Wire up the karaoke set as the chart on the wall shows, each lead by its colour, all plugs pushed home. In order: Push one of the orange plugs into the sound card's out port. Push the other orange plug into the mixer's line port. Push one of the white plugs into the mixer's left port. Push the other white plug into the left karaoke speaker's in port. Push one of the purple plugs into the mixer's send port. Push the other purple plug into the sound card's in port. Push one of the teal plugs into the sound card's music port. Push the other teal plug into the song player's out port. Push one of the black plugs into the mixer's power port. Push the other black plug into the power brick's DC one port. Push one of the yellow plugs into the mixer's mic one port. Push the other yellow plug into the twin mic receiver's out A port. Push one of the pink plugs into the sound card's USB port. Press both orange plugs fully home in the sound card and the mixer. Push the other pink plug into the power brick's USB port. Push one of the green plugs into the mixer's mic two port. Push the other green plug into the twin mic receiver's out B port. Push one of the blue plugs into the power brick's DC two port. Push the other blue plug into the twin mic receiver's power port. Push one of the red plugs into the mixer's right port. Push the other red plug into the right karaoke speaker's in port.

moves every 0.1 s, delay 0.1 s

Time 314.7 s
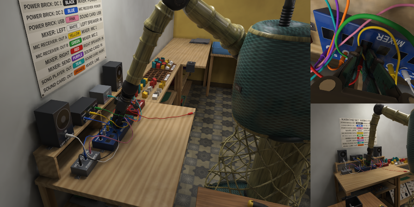C528 R449669530464592511474501403012e522508510

hold
R500500499
hold
hold
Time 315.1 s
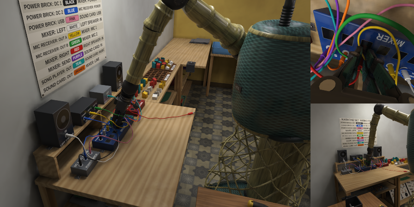C528 R449669530464593511474501403012e522508511

hold
hold
hold
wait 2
R500500500500500500510
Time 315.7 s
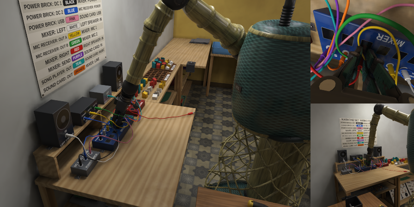C528 R449669530463592511474501404012e522508510

R500500500500500500509
hold
hold
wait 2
R506487498500500499513
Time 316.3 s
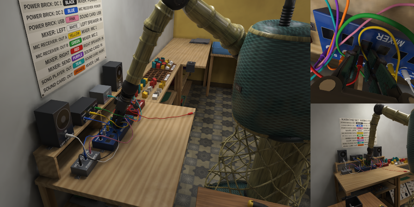C528 R449669530463592511474501403021e522508510

R512473497
R519459496499500500500
R527453495500499500500
R536452498504498498500
